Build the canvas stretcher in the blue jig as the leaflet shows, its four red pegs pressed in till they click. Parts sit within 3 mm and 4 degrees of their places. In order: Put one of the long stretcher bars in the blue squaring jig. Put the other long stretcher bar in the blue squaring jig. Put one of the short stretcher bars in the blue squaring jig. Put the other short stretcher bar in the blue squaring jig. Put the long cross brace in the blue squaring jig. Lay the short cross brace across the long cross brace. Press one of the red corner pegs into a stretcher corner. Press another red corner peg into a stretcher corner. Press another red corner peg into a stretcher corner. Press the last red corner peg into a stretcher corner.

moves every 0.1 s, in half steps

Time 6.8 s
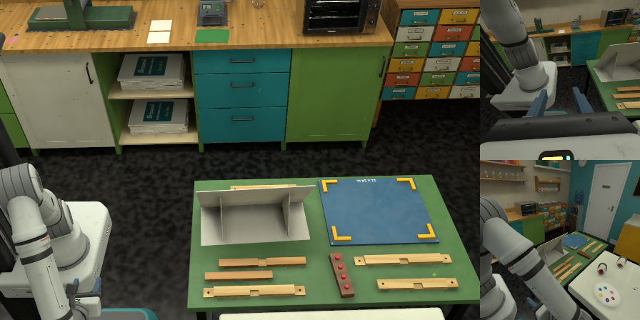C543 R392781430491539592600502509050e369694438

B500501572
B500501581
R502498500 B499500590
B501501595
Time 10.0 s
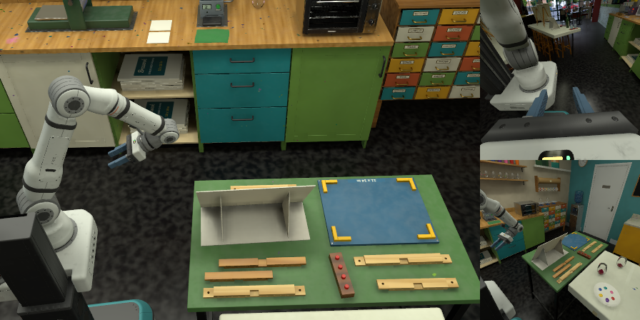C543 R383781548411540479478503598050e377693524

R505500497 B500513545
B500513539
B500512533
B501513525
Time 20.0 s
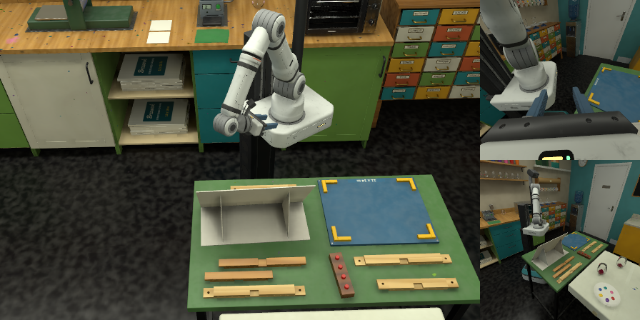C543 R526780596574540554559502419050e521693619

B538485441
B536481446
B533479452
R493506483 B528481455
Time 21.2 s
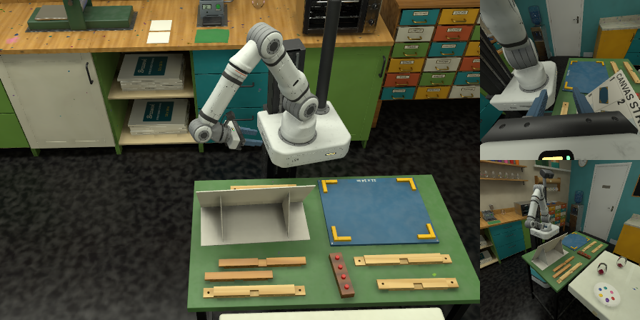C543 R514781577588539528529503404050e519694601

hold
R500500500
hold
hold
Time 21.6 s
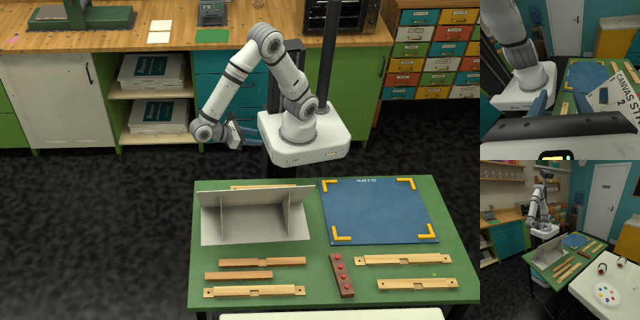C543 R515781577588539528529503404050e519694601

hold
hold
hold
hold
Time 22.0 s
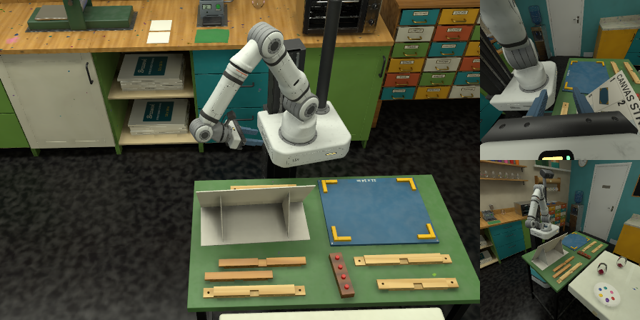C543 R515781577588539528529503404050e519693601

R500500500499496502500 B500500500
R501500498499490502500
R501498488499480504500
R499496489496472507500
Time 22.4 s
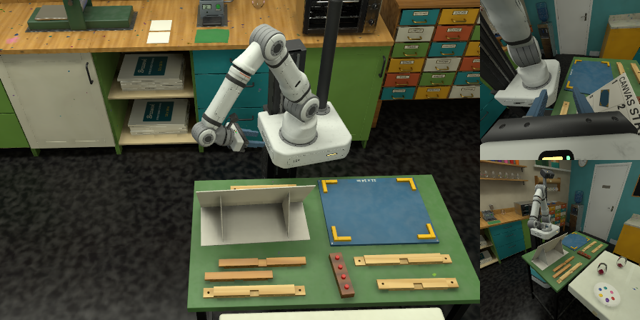C543 R516781575583542536539503408050e520694599

R498494485493466508500
R502494471495464509500
R502496463496462507500
R500496465494460507500
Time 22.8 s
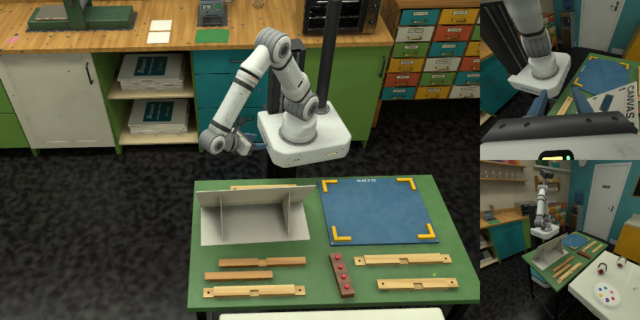C543 R515780570569548555562502421050e525694594

R500496463494460507500
R502498459494462507500
R502500457492462506500
R500500456492462506500
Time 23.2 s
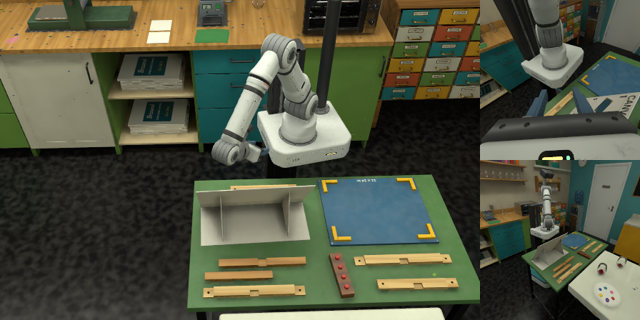C543 R516779561549554569581502442050e529695587

R501502452493462504500
R502504451493462504500
R501506448493460504500
R501508448491460502500
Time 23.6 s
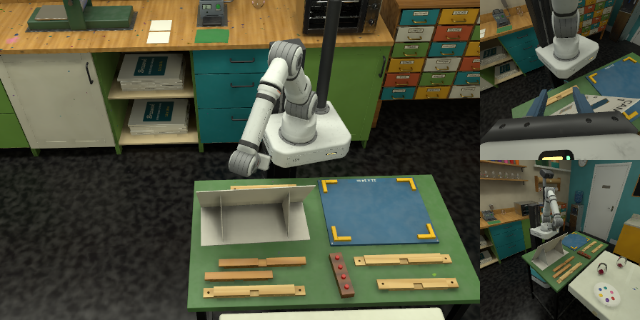C543 R516780551526559577594502467050e534698580

R501510446491462502500
R499512446491462502500
R500514444491460502500
R500514442492460500500
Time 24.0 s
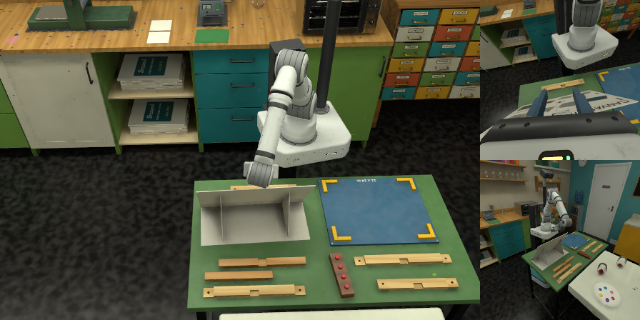C543 R516783539504564577600501494050e539701573

R500516442494462500500
R500520442492462500500
R501524440492460500500
R501524438492460498500
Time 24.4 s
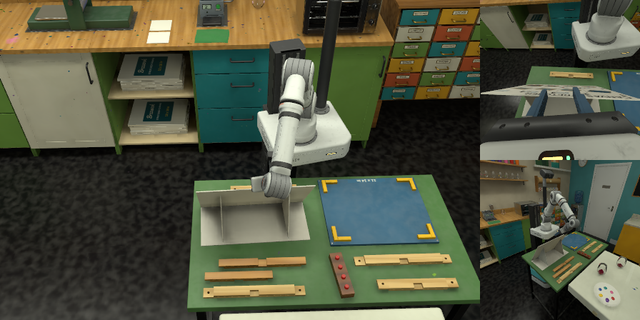C543 R516787528486567573598501518050e544705567

R499526437492460498500
R500530437492462498500
R500534437492462498500
R501536434492460498500
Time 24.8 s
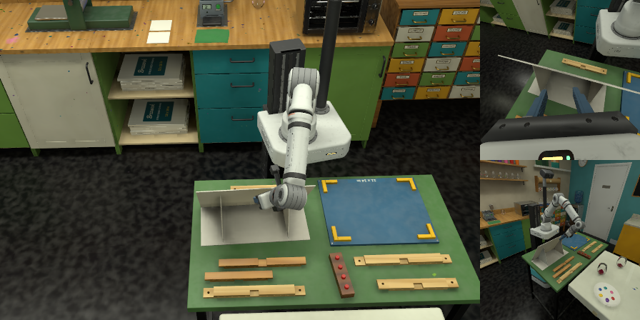C543 R516793515468571563589501545050e548709561

R501538434495460496500
R500540435495460496500
R500546435495460496500
R500550435495460496500
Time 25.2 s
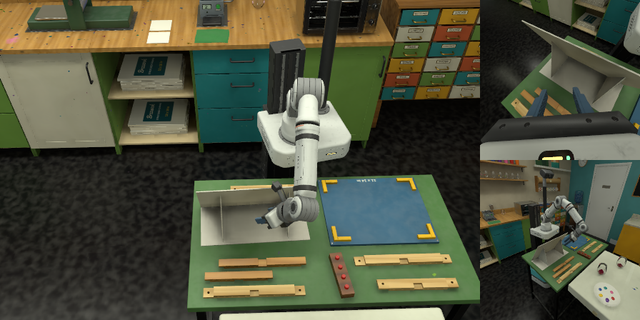C543 R516803500452574547571500571050e551715555

R502554436495460494500
R502556436495460494500
R500560435495460494500
R500566435495460494500
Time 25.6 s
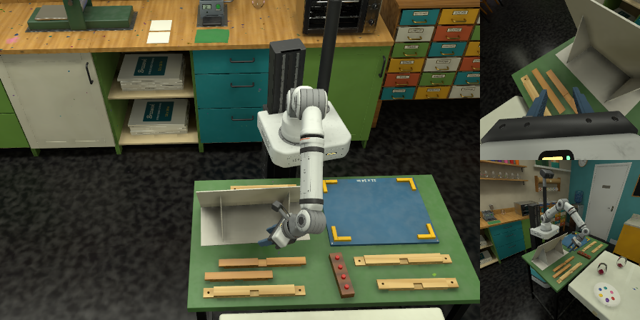C543 R516813488445577533551500586050e554721550

R499572437495460494500
R501576440497460495500
R500582444498460493500
R499586446498460493500
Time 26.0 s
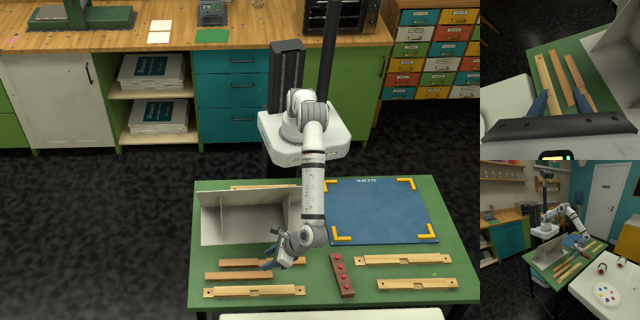C543 R517831474441580513521499598050e555730544

R499584454497462495500
R500578465499466496500
R500558477499476496500
R499536489499484498500
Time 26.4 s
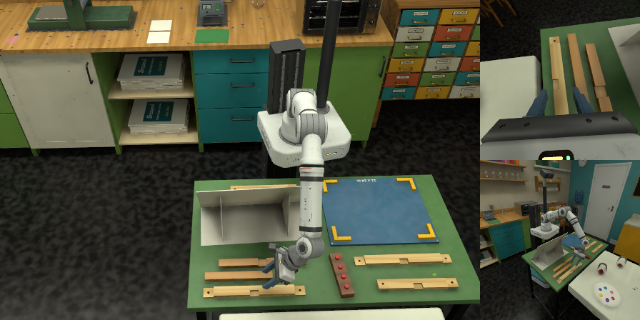C543 R517845467442582501500499600050e554738540

R499516498
hold
hold
hold
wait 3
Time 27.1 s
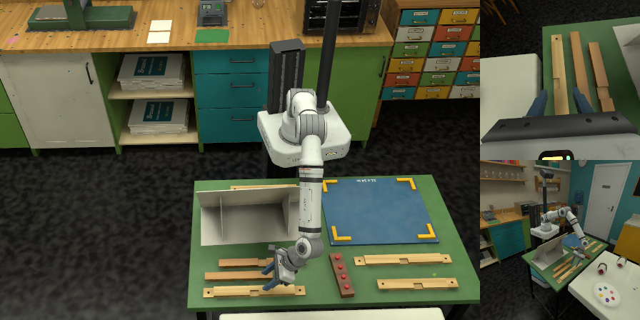C543 R517847467442582499498499600050e554739539

R500510500
R502524501
R502542499501500498500
R502552499
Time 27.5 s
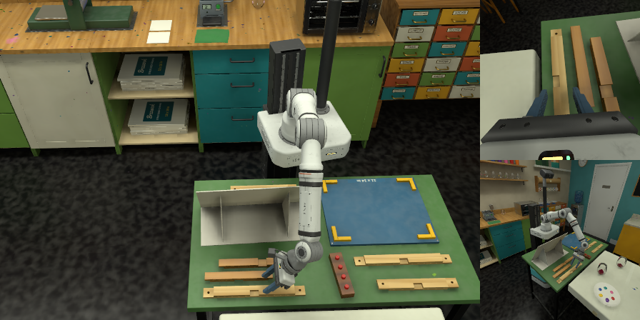C543 R517853467443582500498499600050e554742538

R500550500
R499544502
R500532500
R500522500
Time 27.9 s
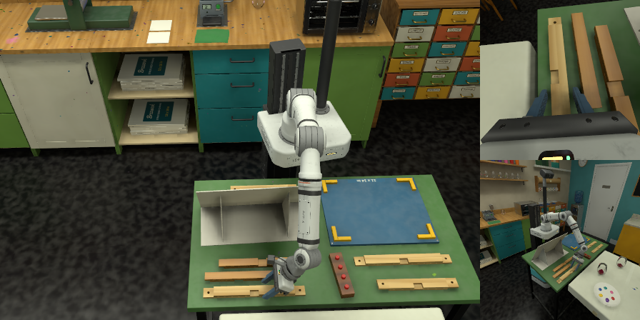C543 R517861467443582500498499600050e554748536

R500512500
hold
hold
R500498500
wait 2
R500500500500500500470
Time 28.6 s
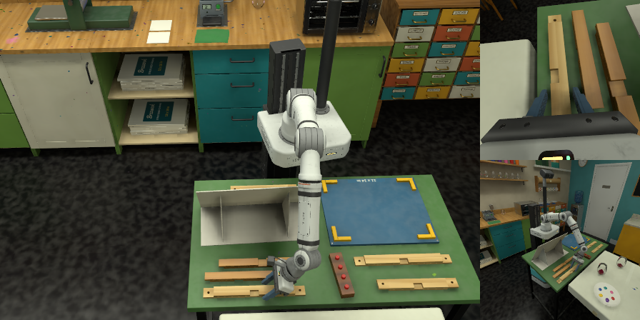C543 R517862467443582500498499600050e554749535

hold
hold
hold
hold
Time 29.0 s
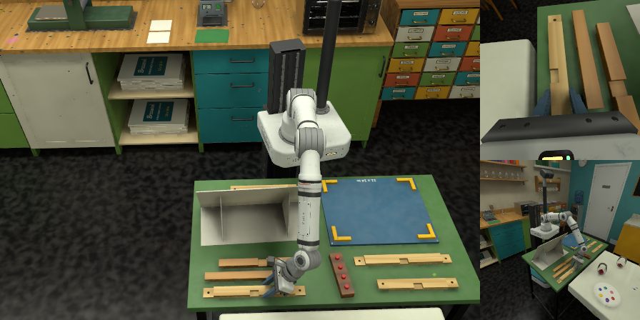C543 R517862467443582500498499600036e554749535

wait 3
R499486502
R502472501
R509452498500508500500
R521442498500516500500
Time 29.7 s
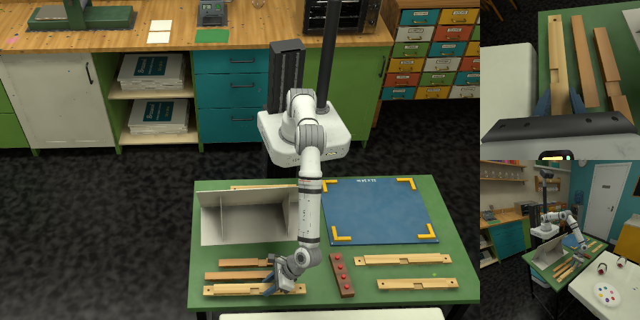C543 R517857467443582501500499600035e554746536

R545436494500528500500
R566436494500536500500
R584438491500540500500
R589444495500540500500
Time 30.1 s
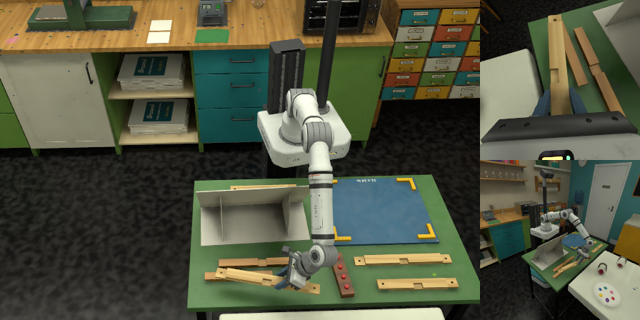C543 R527846466444582511520500598035e561745537

R590452499500540500500
R591458503501540498500
R590462507501540498500
R589466509500540500500
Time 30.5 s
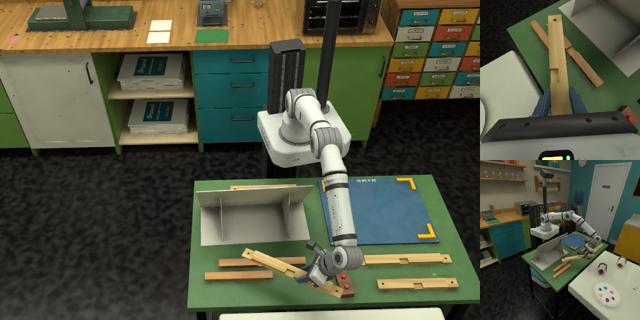C543 R549835466452583528550499587035e569750535

R586468513500540500500
R585472516501540498500
R582476518499540498500
R579480521500540500500
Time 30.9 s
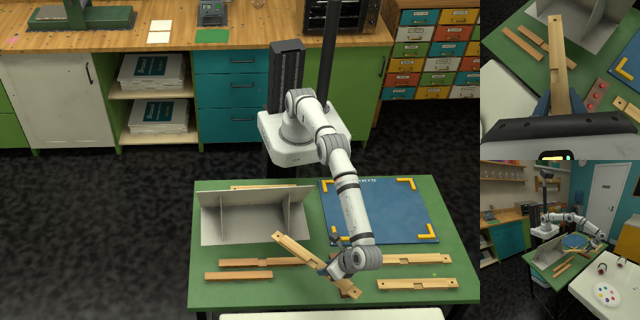C543 R566829469462583540572500569035e574756534

R577484522500540500500
R576486524500540500500
R573488528498540499500
R571490529499540498500
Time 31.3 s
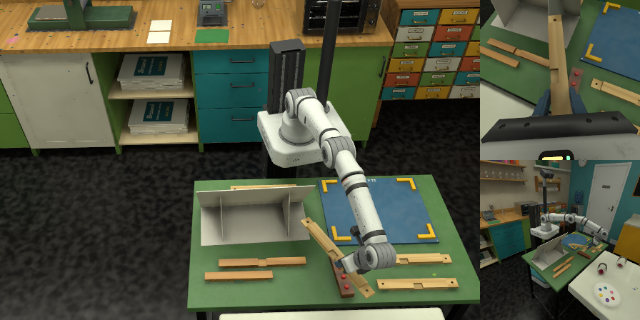C543 R582826474475583549589501546035e579758535

R568492530501540498500
R564496531500542500500
R563498533500540500500
R560498536500540500500
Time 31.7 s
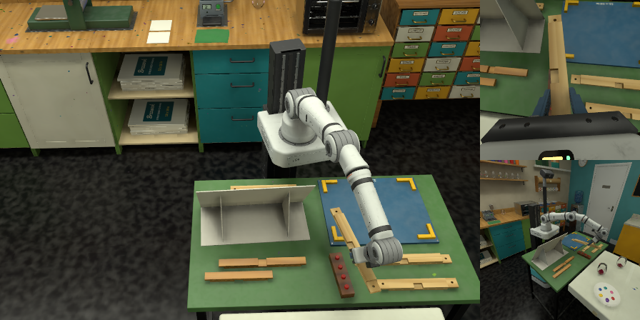C543 R595825479488584553598501521035e581753537

R558500538501540498500
R554504537501540498500
R551504538500540500500
R549506539500540500500
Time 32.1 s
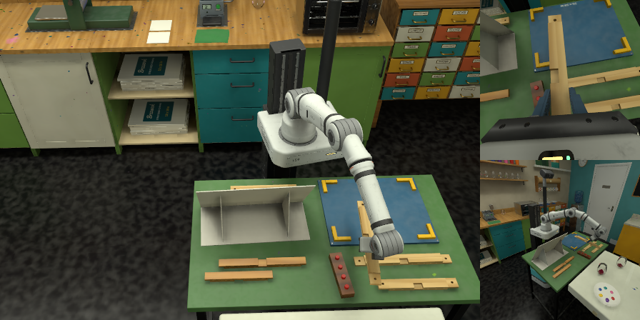C543 R608826488506584554599501489035e583743540

R547508541501540498500
R542510541501540498500
R538510542502540501500
R536512542502540501500
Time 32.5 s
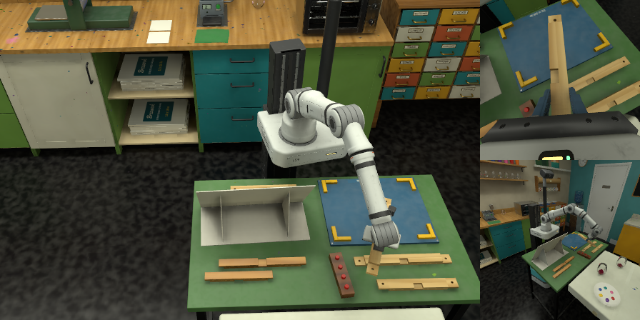C543 R616828495519584551593500464035e583733545

R533516543501540498500
R529516542501540498500
R525516543501540498500
R521518544502540499500
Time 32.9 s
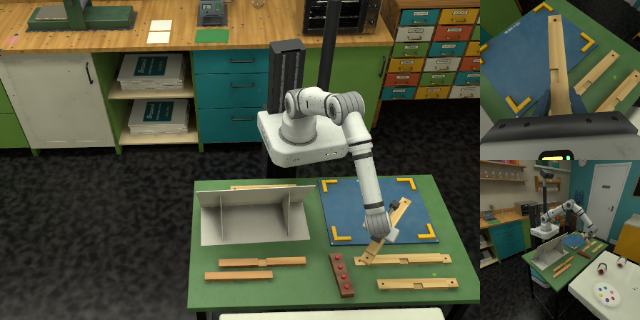C543 R623831504534583544579500439035e582725551

R518522545502540499500
R514522544501538498500
R510522545500538500500
R506524543502540501500
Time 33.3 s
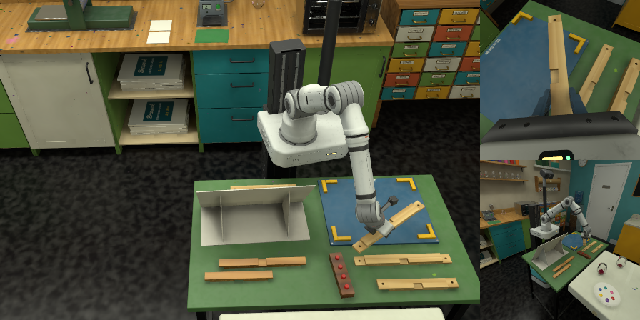C543 R627837514546583531556500417035e581718556

R502528542502540499500
R500530542501540498500
R495532540501540498500
R491532537501538498500
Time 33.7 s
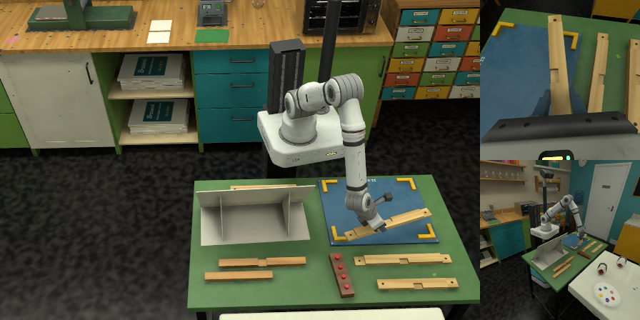C543 R627842522553583519532501405035e581714559

R487534530500536500500
R486534525500534500500
R491528516500524500500
R494520507500516500500
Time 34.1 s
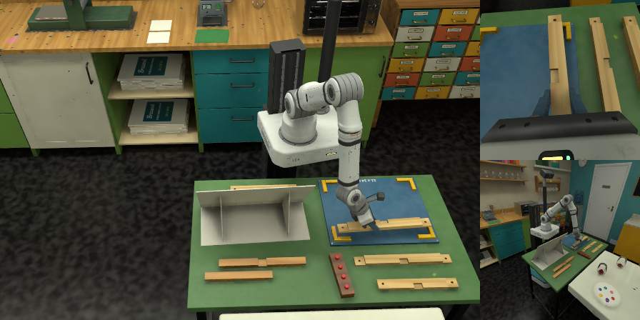C543 R624850528557582504506501400035e581714559

R498510501
hold
hold
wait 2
R500500500
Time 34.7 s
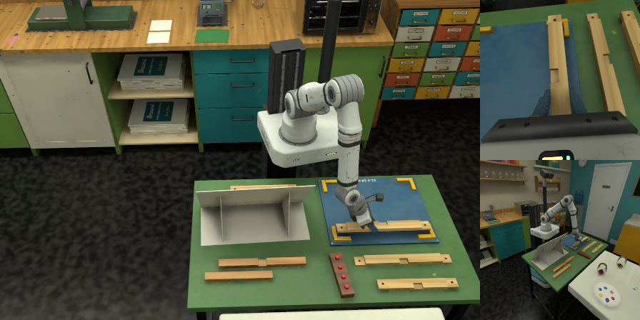C543 R624851528556582502503501400035e581715558

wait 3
R500500500
R502502499
R503502497
R503504497501502498500
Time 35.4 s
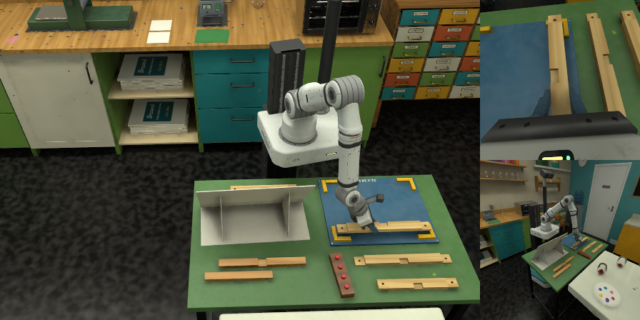C543 R625852528557582502503501400035e582715558

R502506499
R502508499
R500508500
R500510500
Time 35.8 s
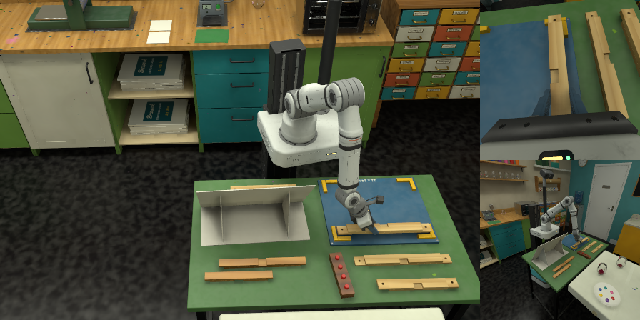C543 R625854528557582502502501400035e582717557

R499510502
R500510500
R500510500
R498510499
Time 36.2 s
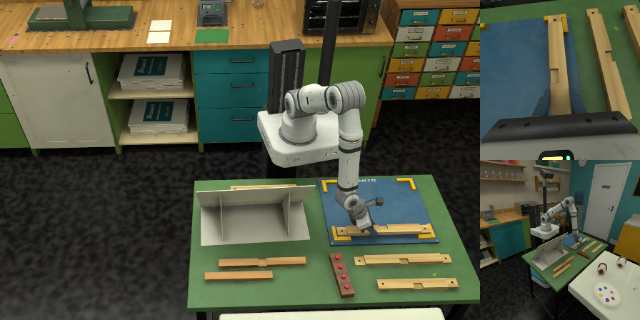C543 R625856528557582502502501400035e582719555

R500508500
R500508500
R501510498
R499510498
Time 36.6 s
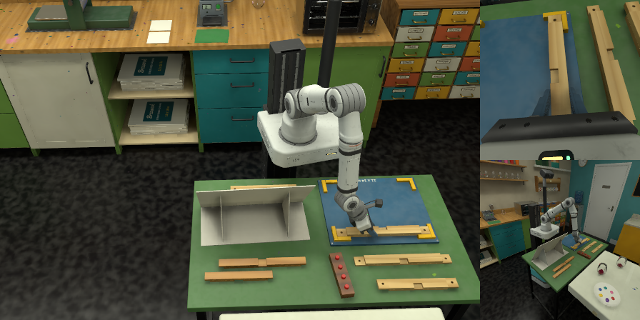C543 R625858527557582502502501400035e583721554

R499508498
R500504500
hold
R500504500
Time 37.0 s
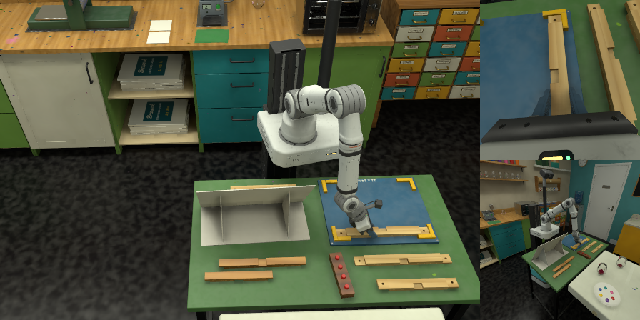C543 R625859527557582502502501400035e583721553

hold
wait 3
R500502500500500500513
R500500500
R500498500
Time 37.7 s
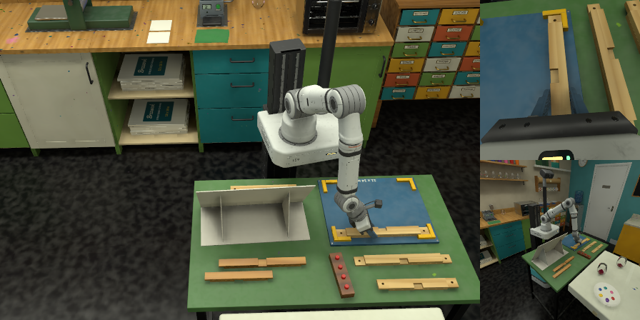C543 R625859527557582502502500400043e583721553

hold
hold
hold
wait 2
R500490500
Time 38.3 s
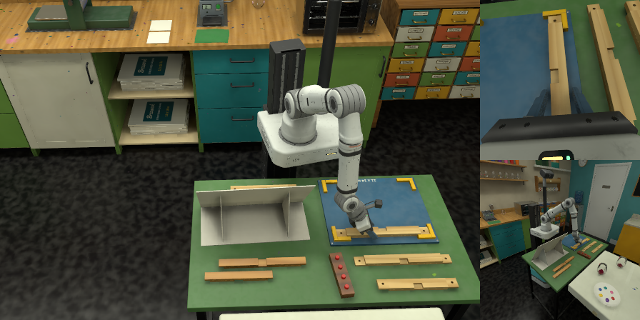C543 R625859527557582502502501400048e583721553

R502476501
R507458496
R518448489
R543450473
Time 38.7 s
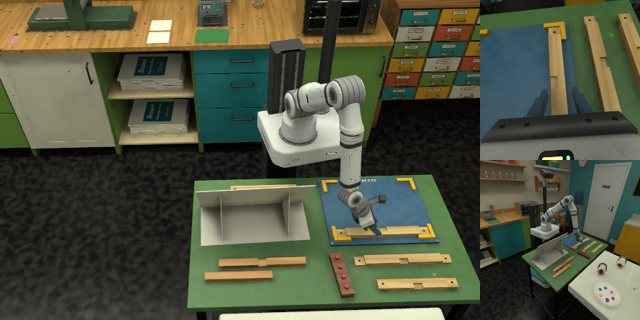C543 R627850525557582502502500400048e582716558

R566458461
R583472451
R588482447
R590490443
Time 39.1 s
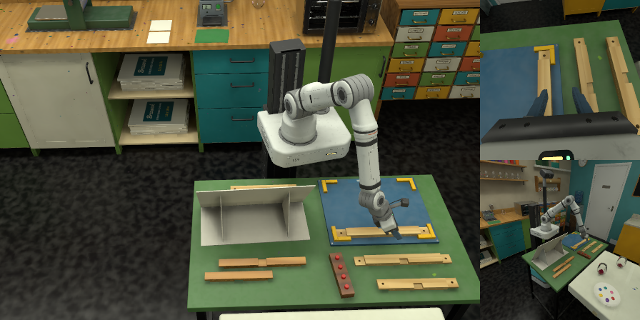C543 R642845517557582502503501400048e589716560

R590494443
R590498443
R589502445
R581514451
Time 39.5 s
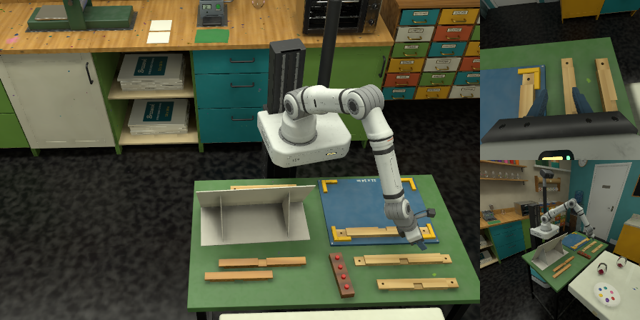C543 R663845503557582502503501400048e598725557

R568522459
R543526473
R518524487
R503514497
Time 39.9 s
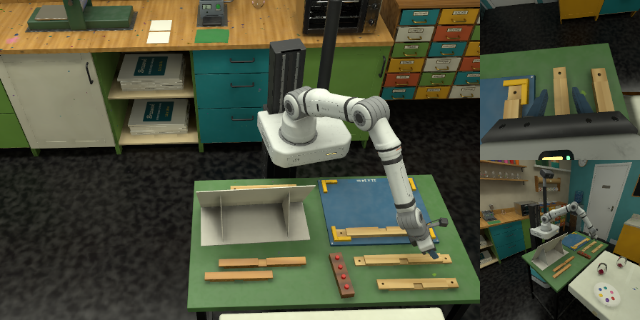C543 R670850499557582502503501400048e604734554

R500506500
hold
R500500500
hold
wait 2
